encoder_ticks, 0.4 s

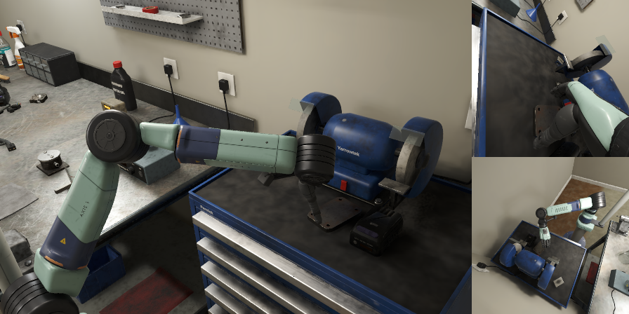R joints 94 -41 126 71 75 85 -110, 269 570 65, 8 18 -98, -74 67 6, 96, tips 15 -10 124, 21 104 124, 3 104 125, -13 105 121, -28 103 103. Camera 738 -102 679, -63 59 -51, 72 69 -8
3118,1581,3477,2856,2898,3010,794,96,15,-10,124,21,104,124,3,104,125,-13,105,121,-28,103,103

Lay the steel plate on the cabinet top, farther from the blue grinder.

3193,1514,3488,2723,2944,3139,611,96,15,-10,124,21,105,125,4,105,125,-13,105,121,-28,104,103
